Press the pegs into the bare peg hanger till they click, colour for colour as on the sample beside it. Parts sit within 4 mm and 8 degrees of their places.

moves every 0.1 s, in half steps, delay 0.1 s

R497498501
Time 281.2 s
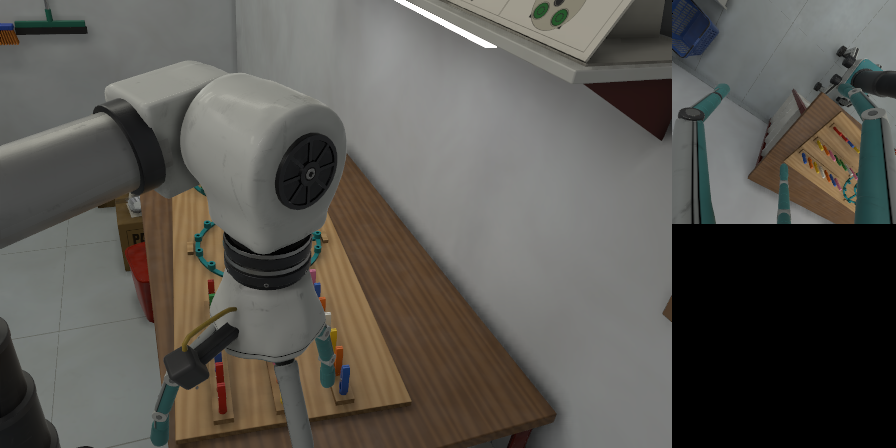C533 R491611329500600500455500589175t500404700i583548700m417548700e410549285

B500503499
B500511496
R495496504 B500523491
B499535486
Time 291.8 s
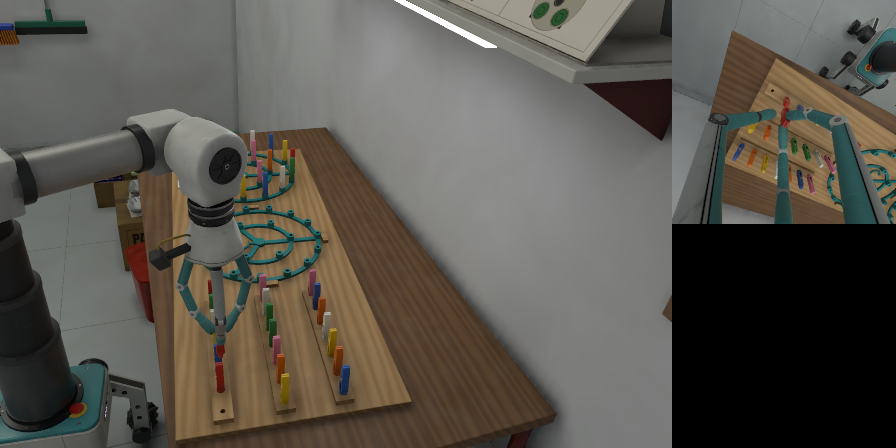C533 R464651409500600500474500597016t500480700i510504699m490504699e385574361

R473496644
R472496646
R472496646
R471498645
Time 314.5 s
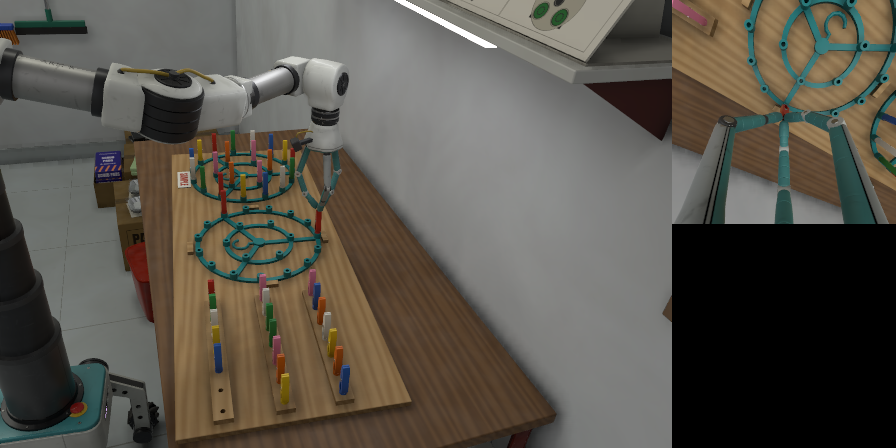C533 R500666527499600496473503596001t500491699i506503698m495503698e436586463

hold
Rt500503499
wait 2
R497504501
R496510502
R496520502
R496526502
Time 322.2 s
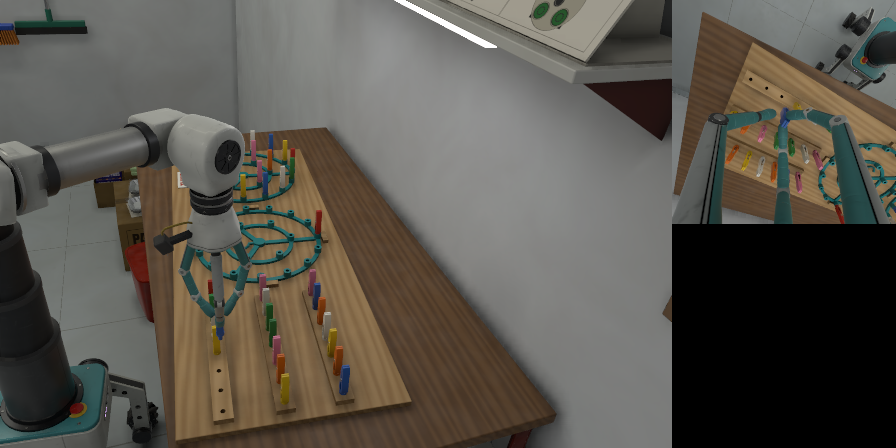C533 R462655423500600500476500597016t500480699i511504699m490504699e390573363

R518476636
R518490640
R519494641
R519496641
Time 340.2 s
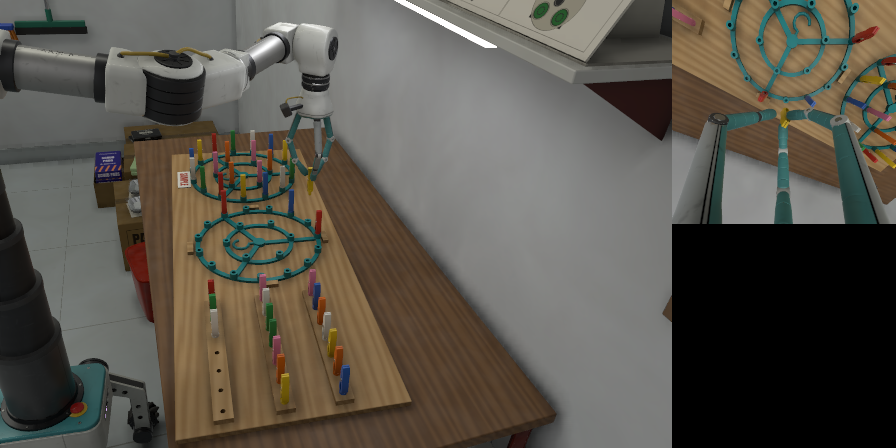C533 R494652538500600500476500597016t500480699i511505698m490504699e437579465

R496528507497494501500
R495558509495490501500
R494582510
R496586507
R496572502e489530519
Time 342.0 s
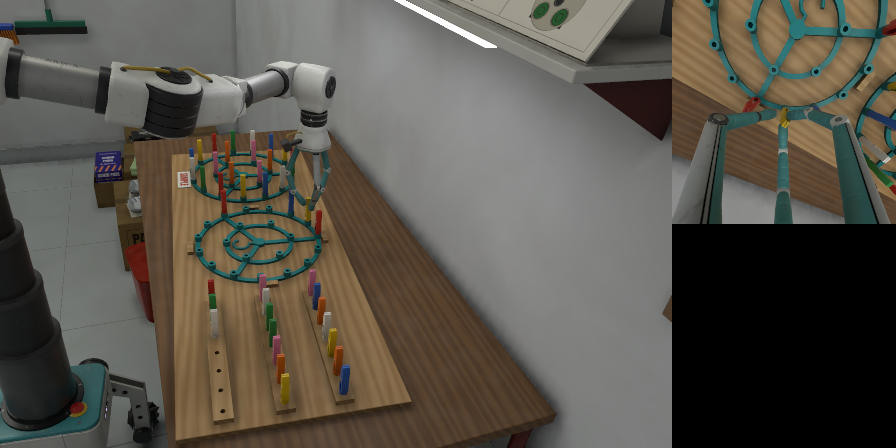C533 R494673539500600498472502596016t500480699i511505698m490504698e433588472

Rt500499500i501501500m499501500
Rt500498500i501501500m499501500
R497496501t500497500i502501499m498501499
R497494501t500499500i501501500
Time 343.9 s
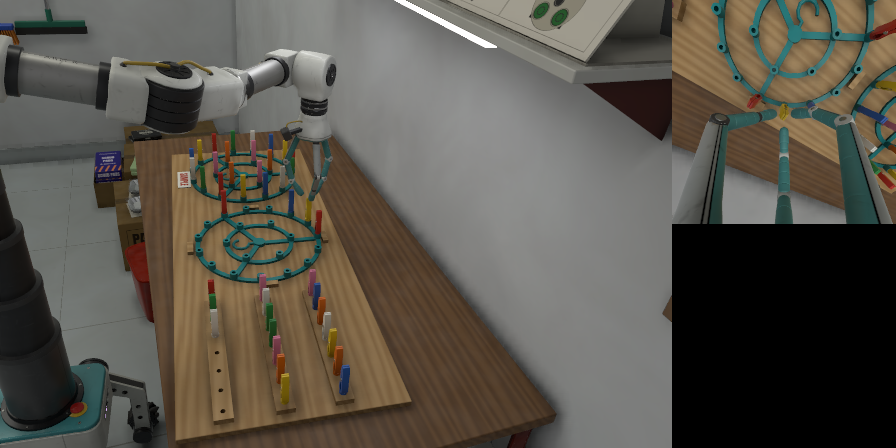C533 R493666540499600498472502596022t500482700i515509700m485509699e434586471

Rt500506500i494496499m505497500
Rt500507499i493496498m506497499
Rt500507499i493496499m506497500
Rt500507499i495497499m506496499
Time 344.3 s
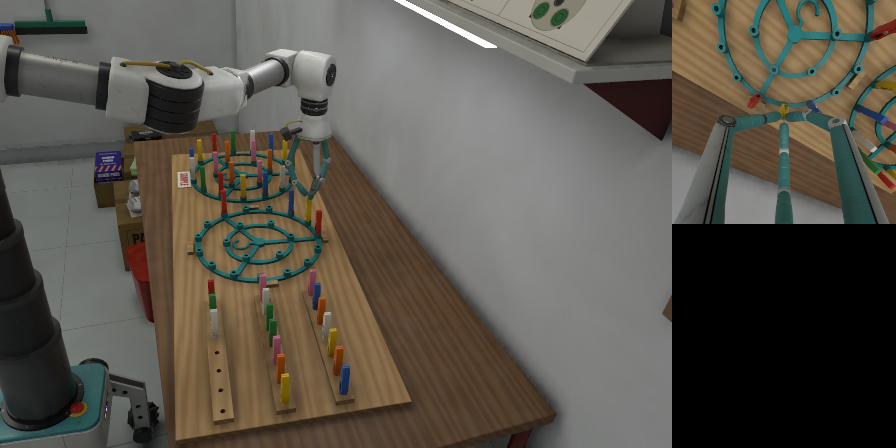C533 R493666540499600498471502596005t500490700i507504698m492505699e434586471

hold
Rt500504499
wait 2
R497504501
R497510501
R496520502
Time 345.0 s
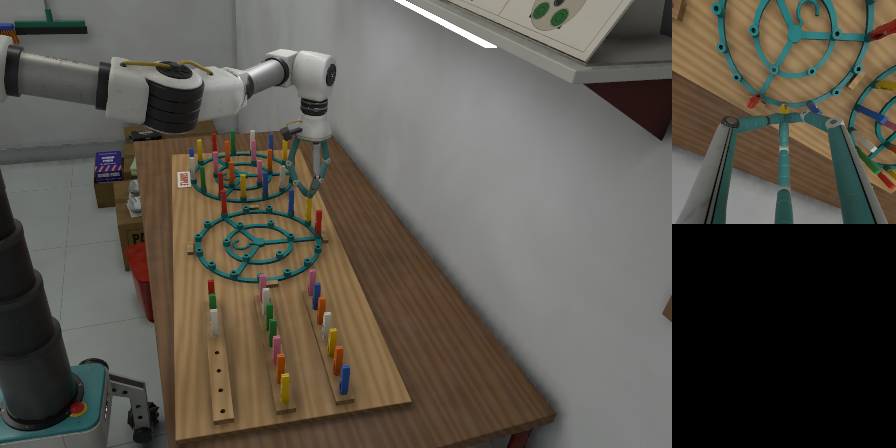C533 R493666540500600498472502596000t500494699i505503699m494503699e434586471

R496526502
R495532501i497499499m503498499
R496538500i498500500m502500500
R497540498i498500500m502500500
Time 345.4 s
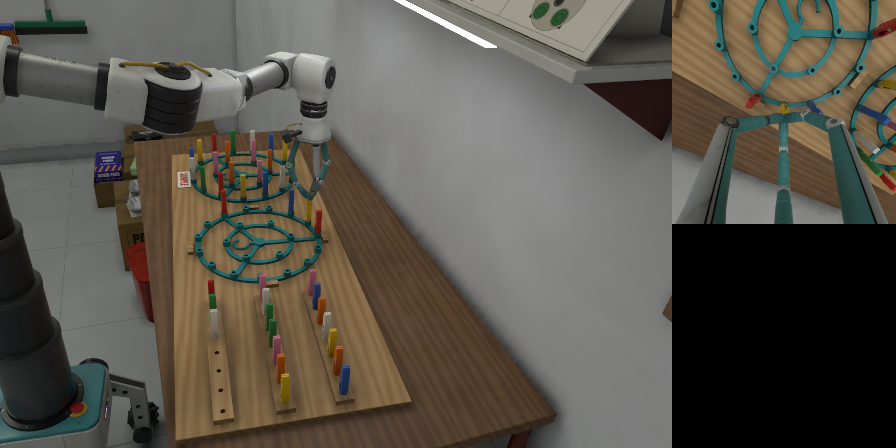C533 R494668540500600498471502596000t500493699i505502698m494502698e434587472

hold
Rt500506498
Rt500508497
Rm501500501
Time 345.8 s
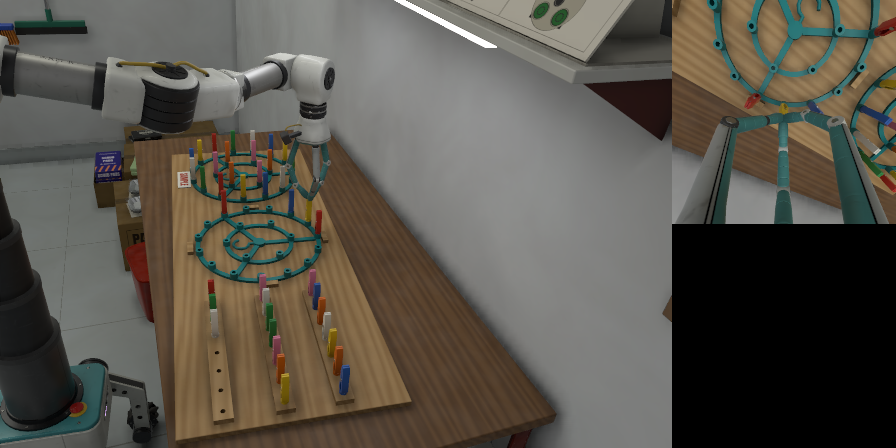C533 R494668540501600498471502596000t500493699i505502696m494502697e433587473

hold
R495530497t500502500i498500501
R495506497t500501500i499500500
R494480494t500499500i501500500m500500501
R486466473i501501500m499501500e518484446
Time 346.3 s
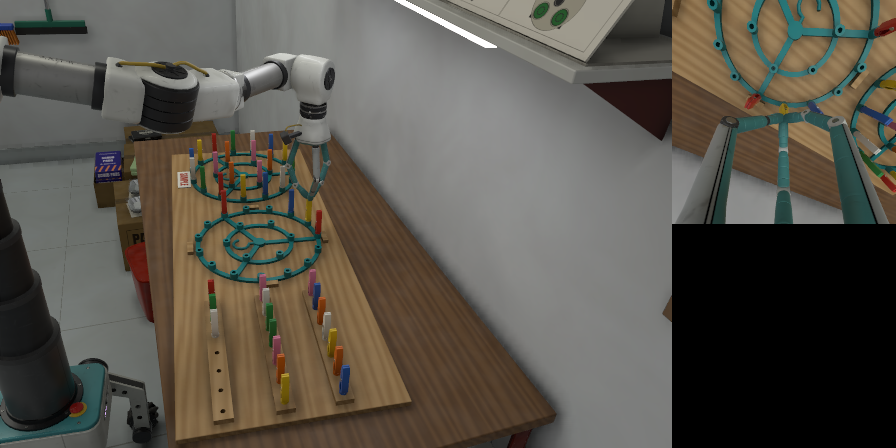C533 R493668540500600498471502596000t500494699i505502696m494502696e433587473

R476456446t500498500i502501500m498501500e524484407
R464460412t500491500i507504501m493504500e523494370
R454476385t500488500i511506502m489506502e515502347
R451490369t500490500i508505502m492505502
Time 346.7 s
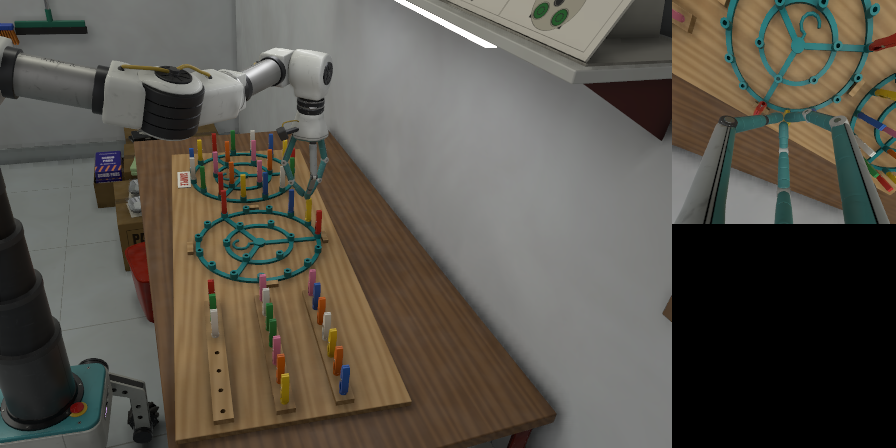C533 R491664534500600498471502596006t500490699i508504697m492504697e436585460

R449496366i505503502m495503502
R447498365502502501500i502502501
R446498366
R447496365m499501500
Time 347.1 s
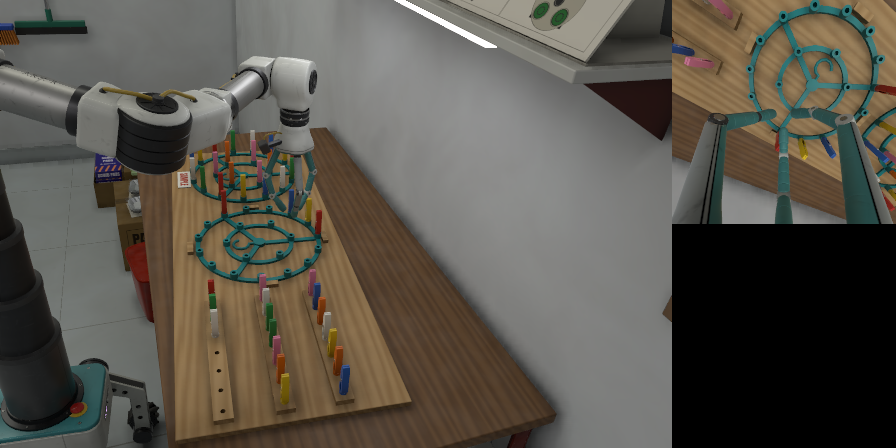C533 R484663512500600498472502596026t500480699i517509699m483509699e436587434

R447498365e461494361
R447498365e453490366
R447498365499502502500e448486372
R447498365
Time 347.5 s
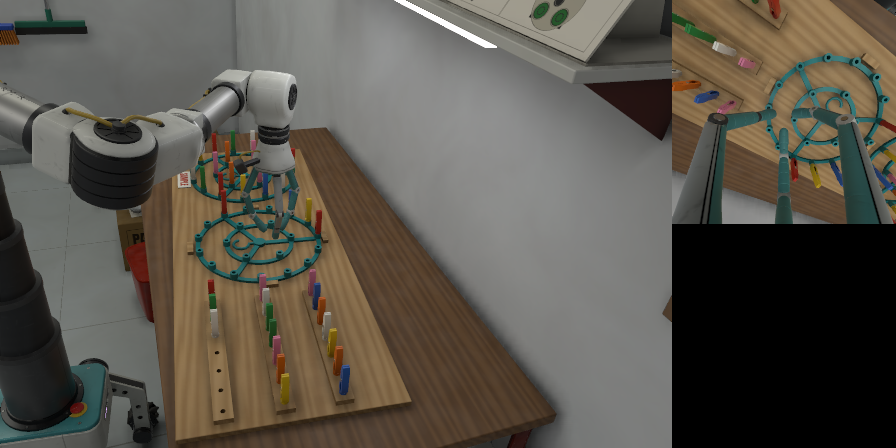C533 R475663491501600499472501596028t500480699i518510699m482510699e430587411

R447498365
R447498365500502500500
R449496366
R449498366
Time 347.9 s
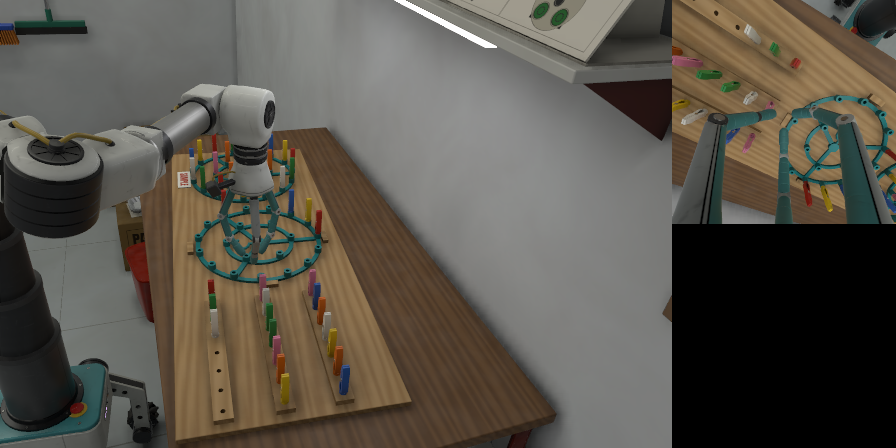C533 R467663469500600499473501596028t500480699i518510699m482510699e419584391

R450500368
R455506383501502503500
R462512406
R472518433
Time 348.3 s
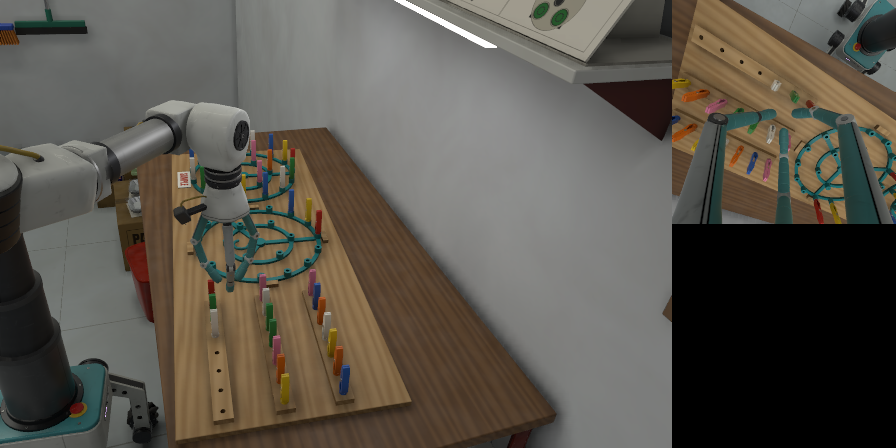C533 R459663447501600499474501597028t500480699i518510699m482510699e405580375

R481524457500502500500
R489522475
R493518489
hold
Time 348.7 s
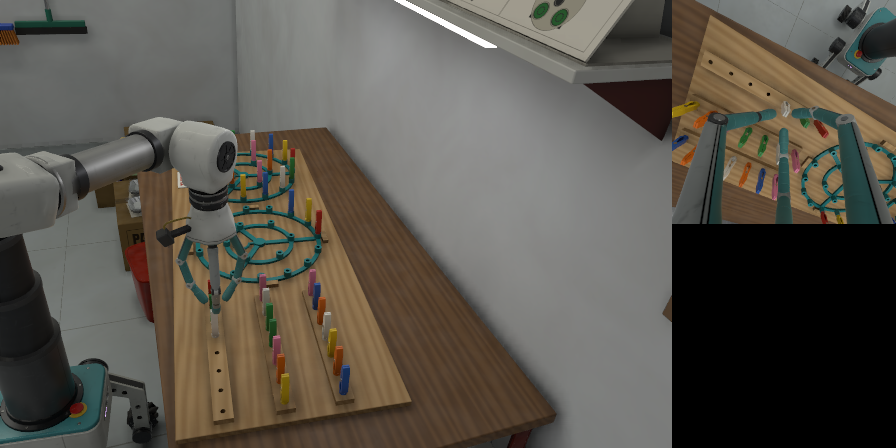C533 R456667438500600500475500597028t500480699i518510699m482510699e398579369

R497504501
hold
hold
hold
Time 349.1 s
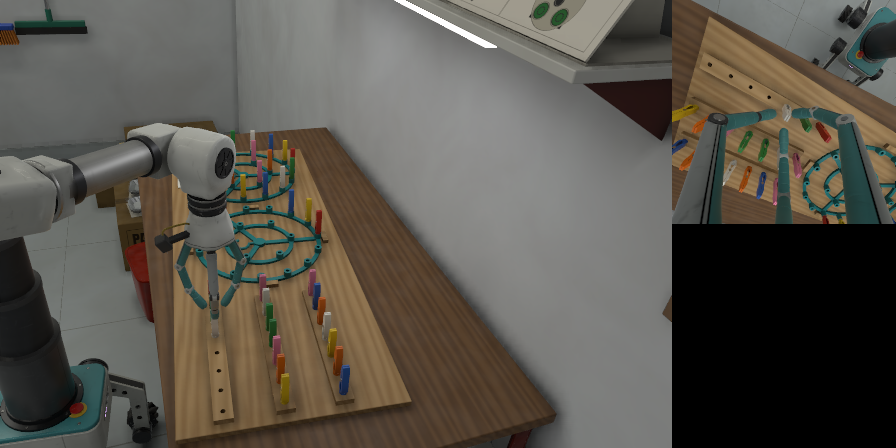C533 R456668438500600500475500597028t500480699i518510699m482510699e397579369

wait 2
R497514501
R496528500
R496536500
R497532501
hold
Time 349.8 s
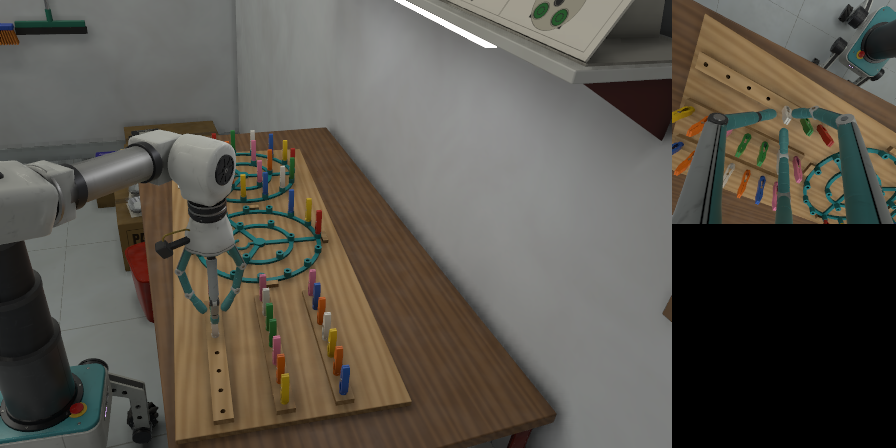C533 R456672437500600500475500597028t500480699i518510699m482510699e398580369

R496508502
hold
hold
hold
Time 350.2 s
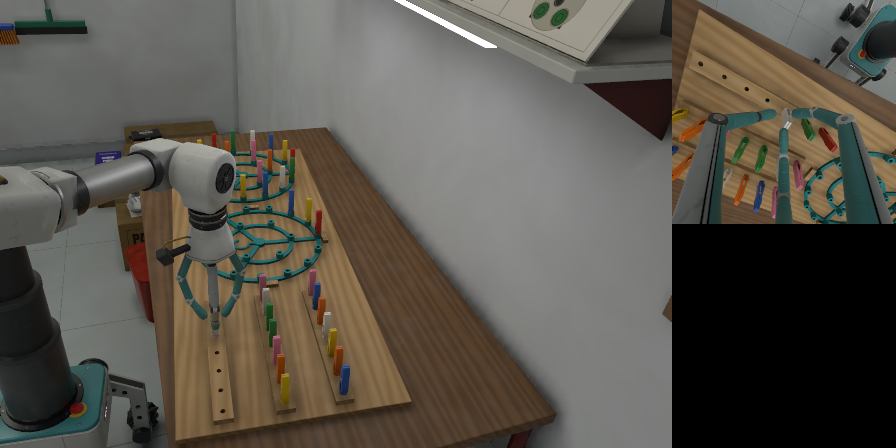C533 R456675438500600500475500597028t500480699i518510699m482510699e398581369

hold
Ri493496499m507496499
hold
Ri493496499m507496499
Ri493496499m507496499
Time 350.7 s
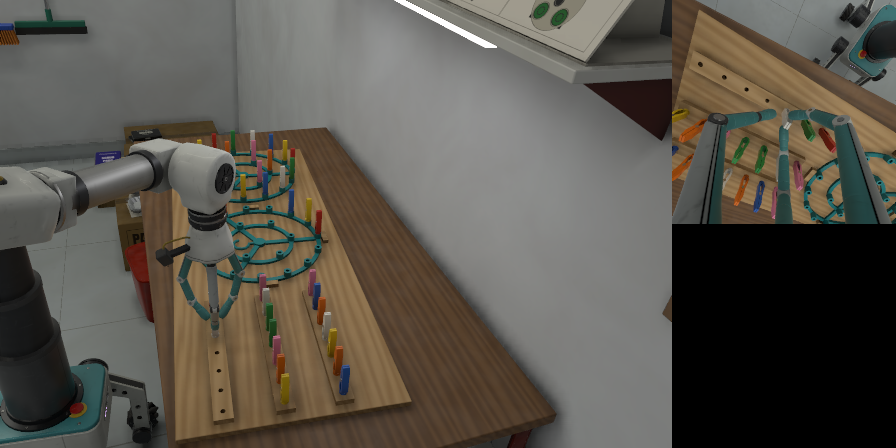C533 R455675437500600500475500597019t500480699i512507699m488507699e398581369

Ri493496498m507496498
Ri493497498m508497498
Ri493499498m507499498
Rm507500498
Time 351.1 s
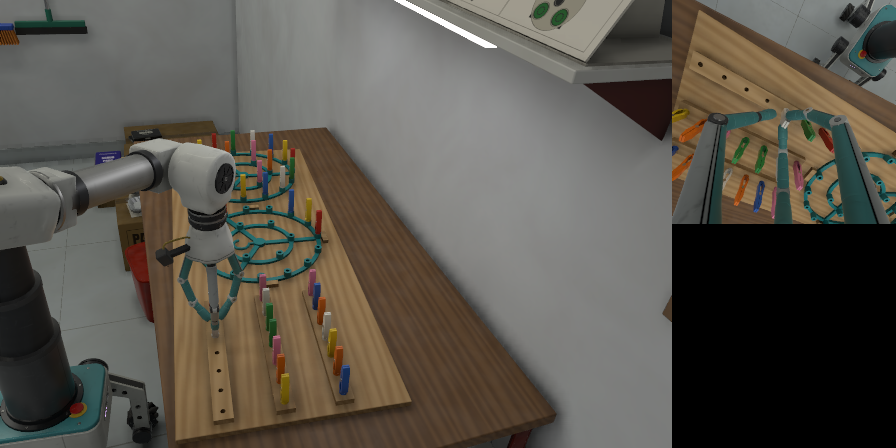C533 R455675437500600500475500597015t500480699i511504699m489504699e398581369

hold
hold
R499478502
R498456503
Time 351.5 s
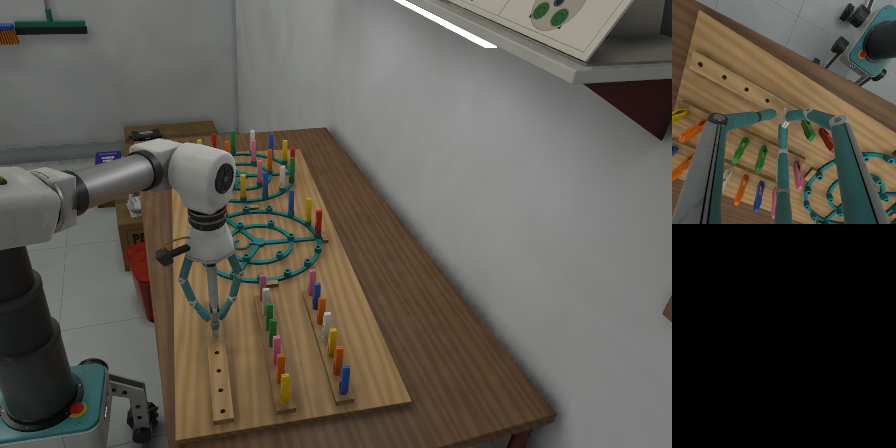C533 R455675437500600500475500597015t500480699i510504699m490504699e398581369

R497422505e496468491
R497396512
R501388538
R505394570
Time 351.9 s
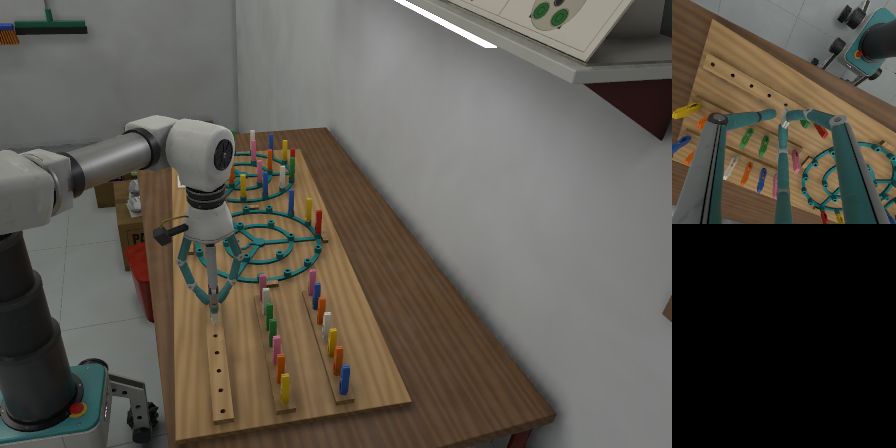C533 R456663438500600500475500597015t500480699i511504699m490504699e397578368

R508424605
R510454629
R512478642
R512490646
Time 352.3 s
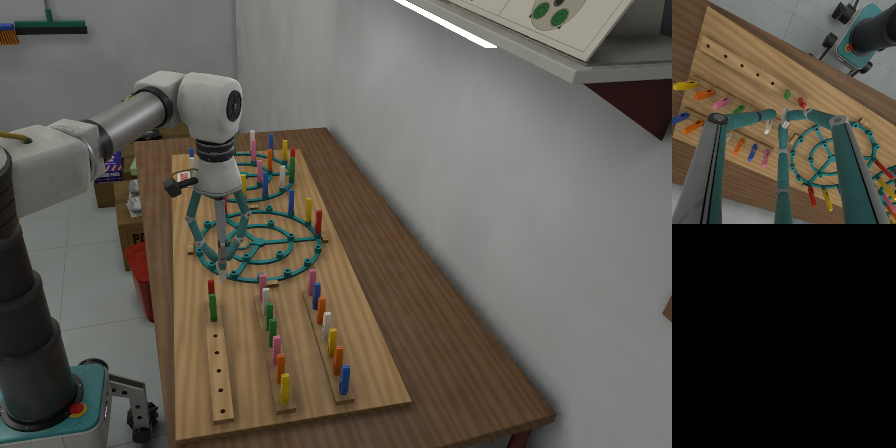C533 R457651454500600500475500597015t500480699i510504699m490504699e406577375

R513496649e581520603
R512496650e577516610
R512498650e571514613
R511498648
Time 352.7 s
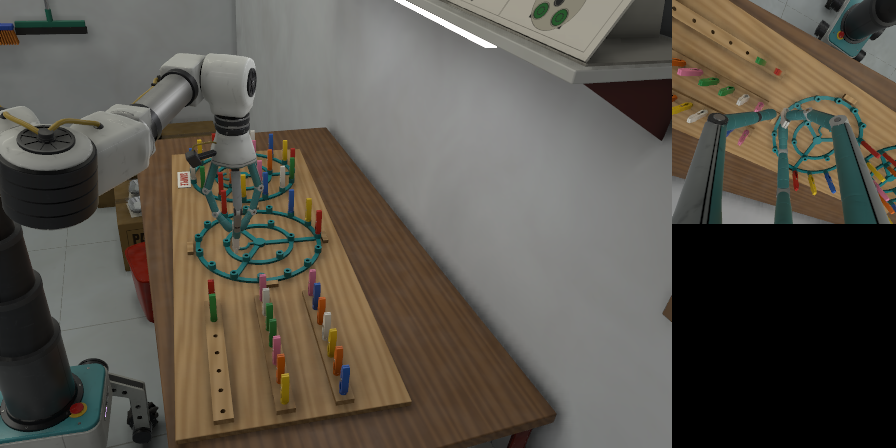C533 R460651478500600500475500597015t500480699i510504699m490504699e421581392

R513498649
R513496649
R512496650
R510498649
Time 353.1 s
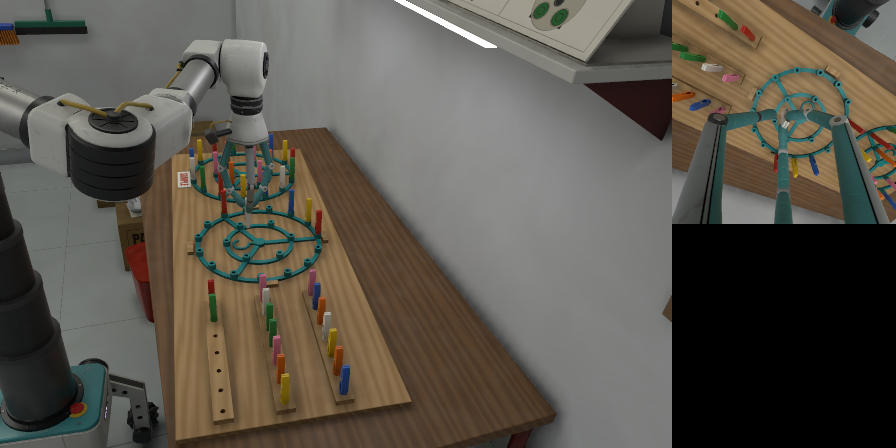C533 R463651501500600500475500597015t500480699i510504699m490504699e431583413

R511498648
R511498648e520498637
R511496648e513490640
R510496645
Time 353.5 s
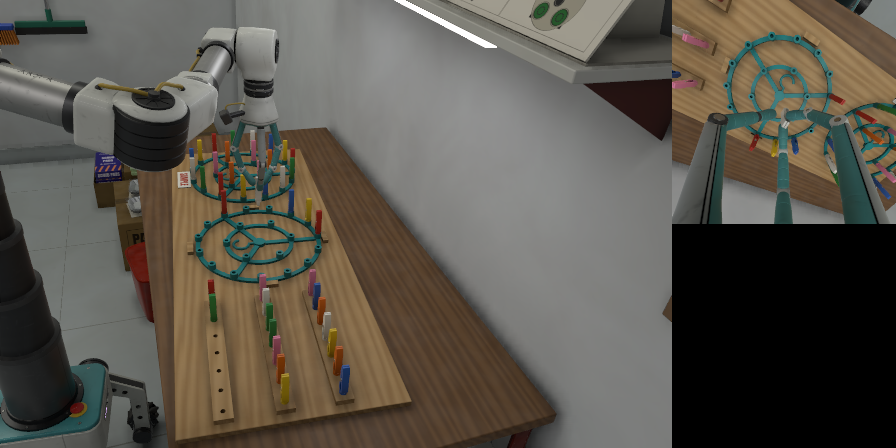C533 R466651525499600499475500597015t500480699i510504699m490504699e437584435

R510498629
R506498608
R505498582
R502498559
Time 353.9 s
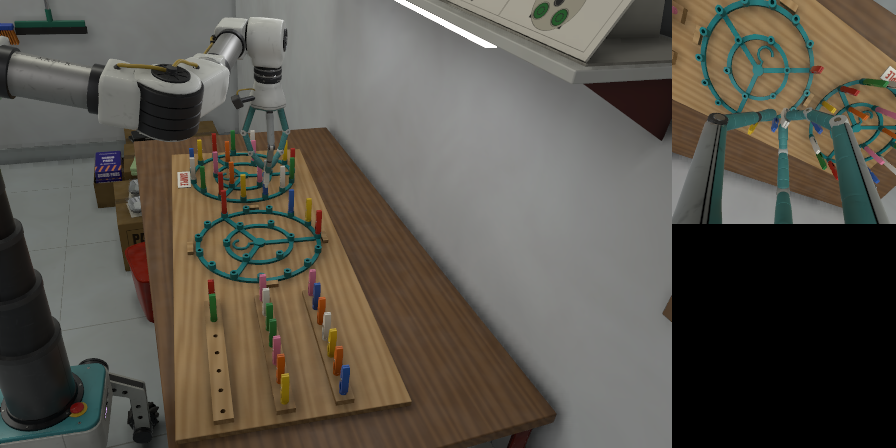C533 R468651545499600499475500597015t500480699i510504699m490504699e437582457

R503500539
R501502526
hold
hold
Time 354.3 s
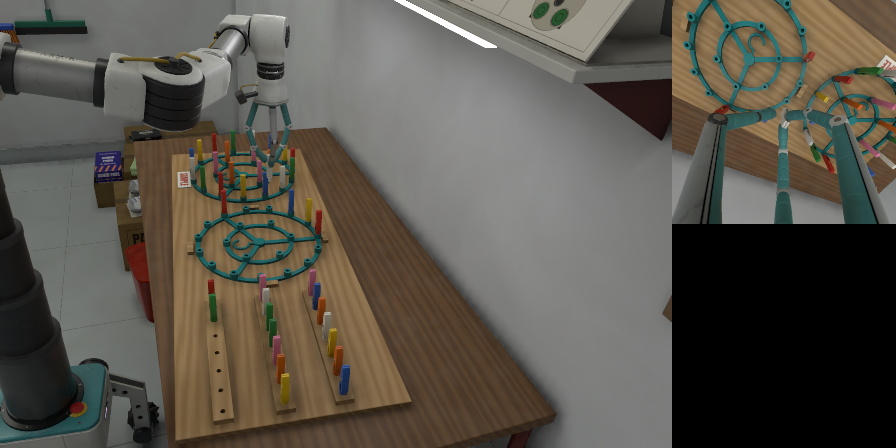C533 R469651551500600500475500597015t500480699i510504699m490504699e436582465

hold
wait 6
R495528504498502499500
R494558506497502498500
R494584506
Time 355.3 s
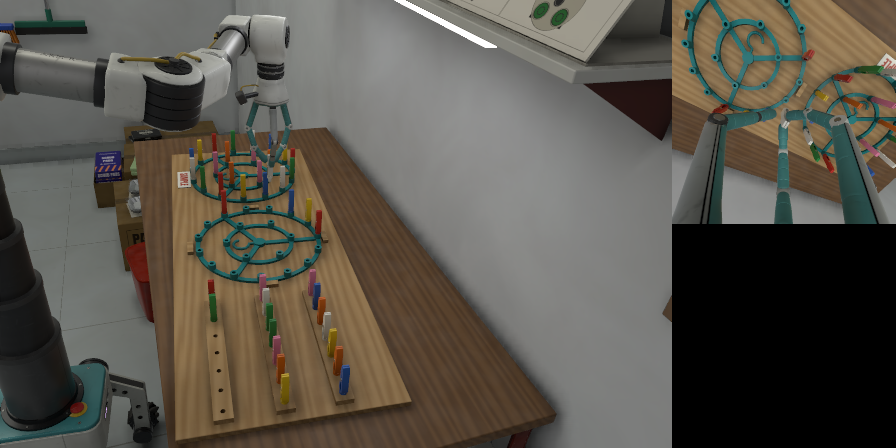C533 R469652552500600500476500597015t500480699i510504699m490504699e436582466

R495588504
R496574502
R497554501
R497538501e496514507
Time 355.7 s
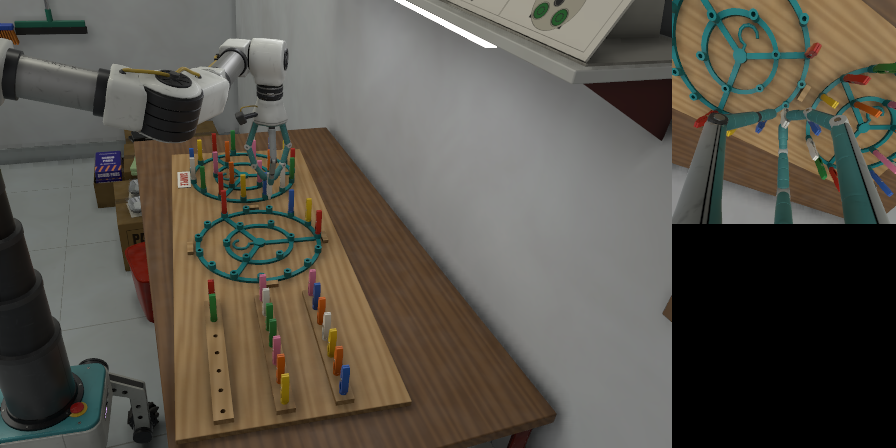C533 R468666552500600498476502597015t500480699i510504699m490504699e434589468

R497528501
R497522501
R497516501
hold
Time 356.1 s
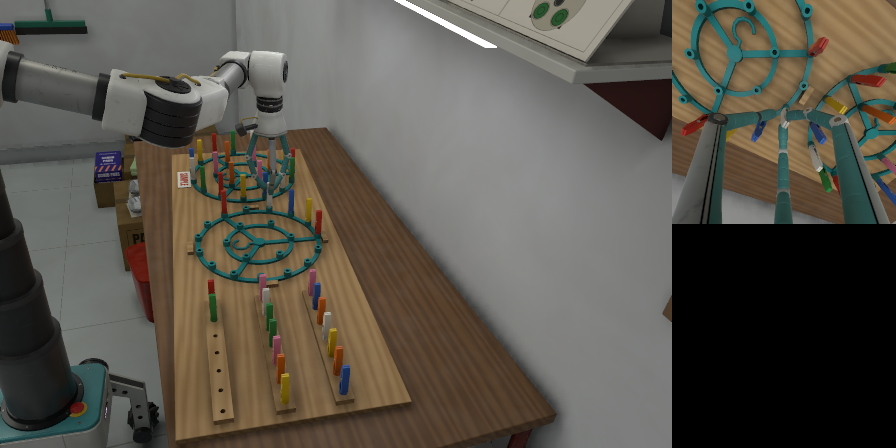C533 R468671552501600498476502597015t500480699i510504699m490504699e433591468

hold
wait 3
Ri496500499m503500499
Ri500500501m500500501
Rt500499500i501501500m499500500
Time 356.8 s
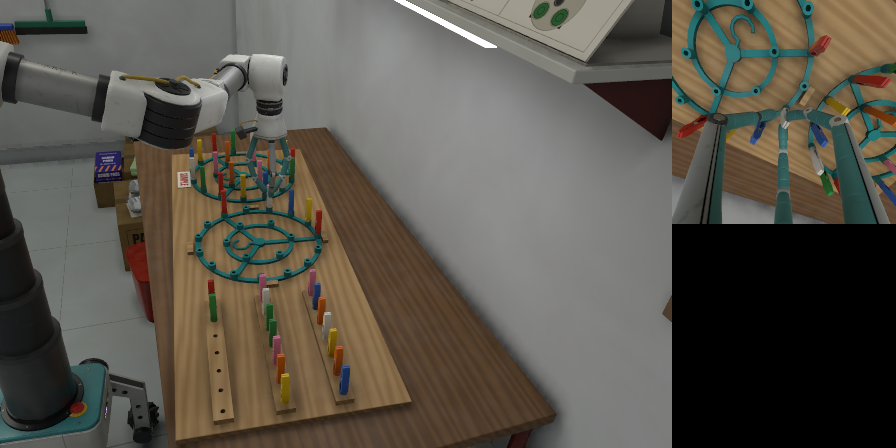C533 R468673552501600498476502597016t500480699i511504699m489504699e433592468

Rt500498500i502501500m499501500
Rt500497500m499501499
R496496502t500499500
R496484502t500502500i503502500m497502500
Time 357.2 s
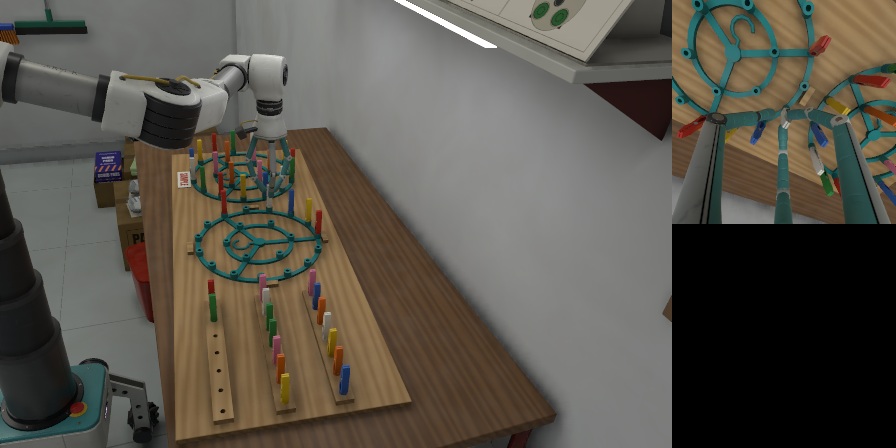C533 R468673552501600498476502597020t500478699i513505699m488505699e433592468

R496472502i505504500m495504501
R497462505
R496462507m497503501
R496472507i501502500
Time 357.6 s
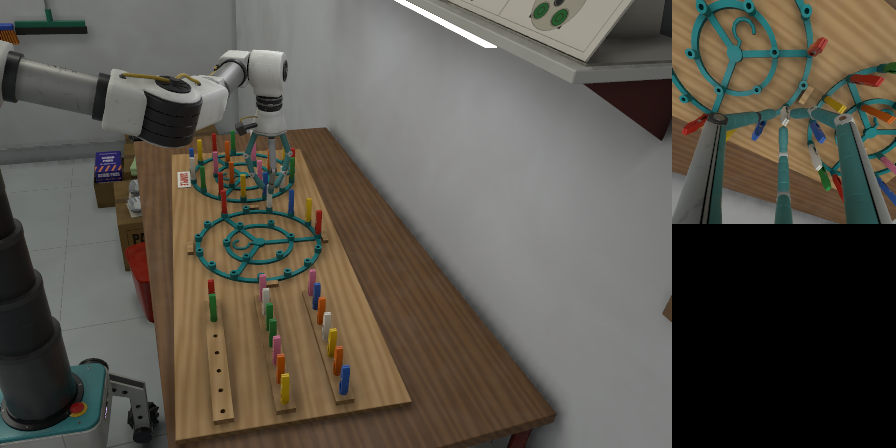C533 R468670552501600499476502597025t500480699i517509699m483509699e434590468

hold
hold
hold
hold
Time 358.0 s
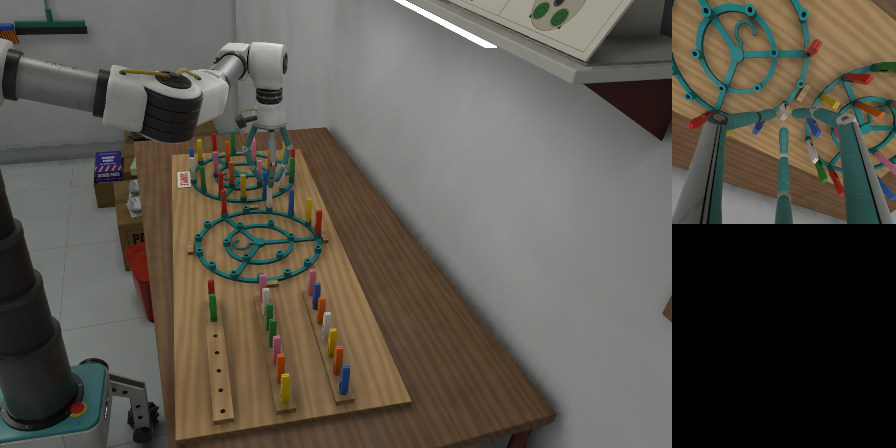C533 R468666553501600499476502597028t500480699i518510699m482510700e434589468

Rt500503501i496498501m505498500
Ri496497501m506497500
Rt500504501i495497500m506497499
Rt500505500i494496499m506496499
Rt500506500i493496499m506496499
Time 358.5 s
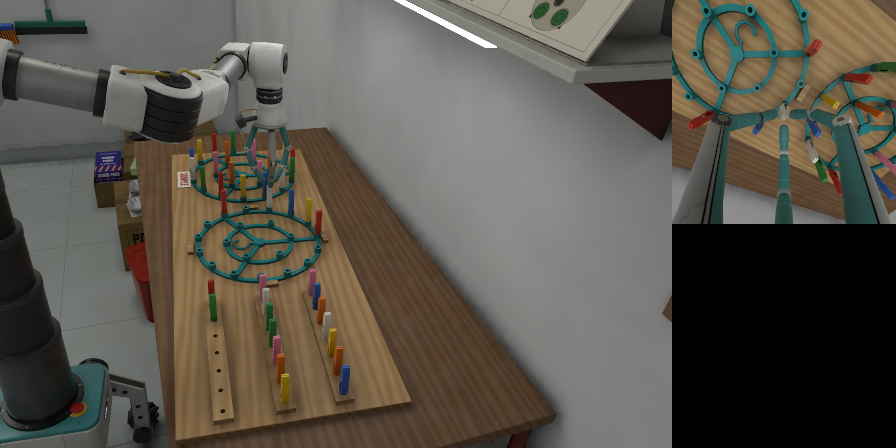C533 R468666553501600498476502597018t500483700i514508700m488507700e434589468

Rt500507499i494497499m506496499
Rt500507499i494497499m506497499
Rt500507499i495497499
hold
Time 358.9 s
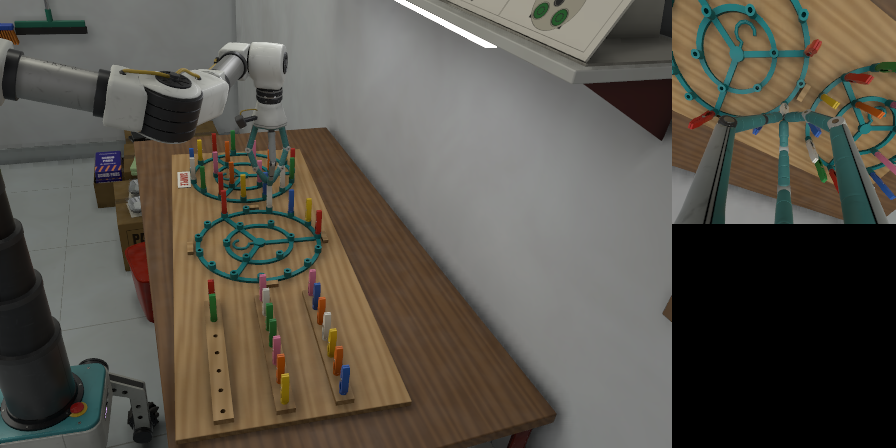C533 R468666553501600498476502597002t500492699i507504699m495503698e434589468

hold
hold
R496504500
R496510500
R496520500
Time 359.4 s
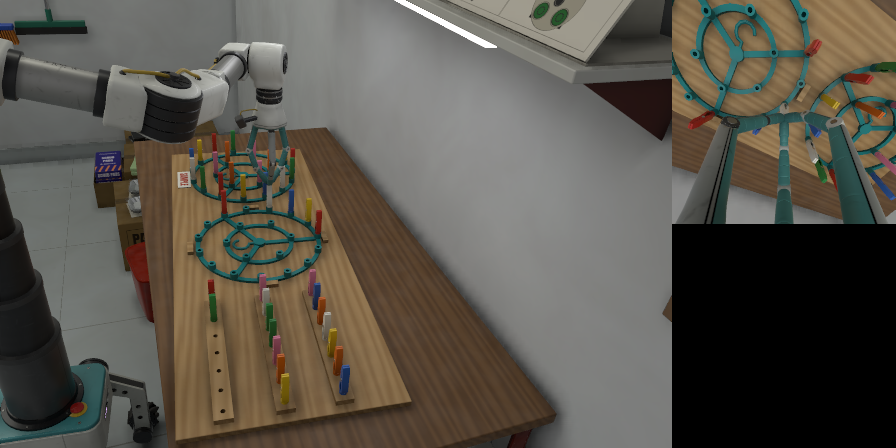C533 R468667553501600498476502597000t500494700i506503699m495503699e434589468

R497528501
R497534501
R497540501i498500500m504499499
R498540499497500501500i498500500m502499500
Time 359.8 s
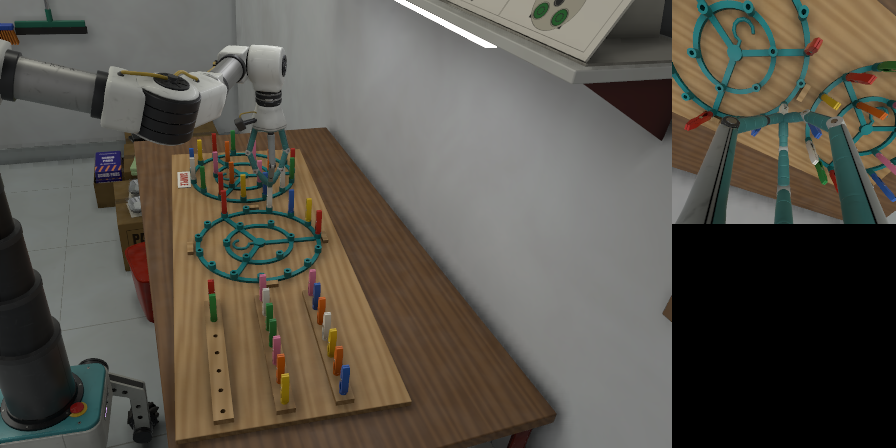C533 R468668553501600499476501597000t500493700i506502697m495502697e434590469

Rt500504498
Rt500507497m502500501
Rt500510496
hold
